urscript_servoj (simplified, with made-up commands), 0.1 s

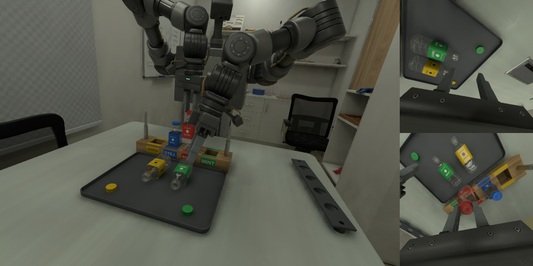R joints 126 -3 -109 107 -59 29 46, 418 21 225, 0 0 -100, -41 -91 0, 30. L joints 112 19 -120 97 -46 7 99, 599 95 147, 24 -27 -93, 93 34 14, 50. Torso joints 641. Base. Camera 1042 237 370, -91 -25 -33, -30 95 9
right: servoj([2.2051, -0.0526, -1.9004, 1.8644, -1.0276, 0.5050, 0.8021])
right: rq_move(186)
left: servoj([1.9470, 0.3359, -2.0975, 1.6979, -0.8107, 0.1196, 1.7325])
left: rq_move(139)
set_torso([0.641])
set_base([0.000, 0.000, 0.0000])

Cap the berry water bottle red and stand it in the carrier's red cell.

right: servoj([2.2076, -0.0539, -1.8430, 1.9842, -1.0206, 0.4628, 0.9138])
right: rq_move(254)
left: servoj([1.8771, 0.2329, -2.0849, 1.4660, -0.9515, 0.2577, 2.0828])
